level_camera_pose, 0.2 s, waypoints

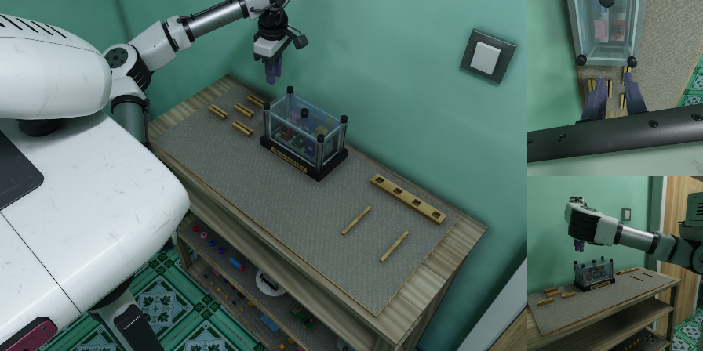R 0 712 966, -1 100 2, -48 1 -88, 23. Base. Camera 946, -3 75 66, 100 4 0
R500678492499600502452501412023 B500500500

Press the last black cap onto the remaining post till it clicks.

R497676489500600501452501412050
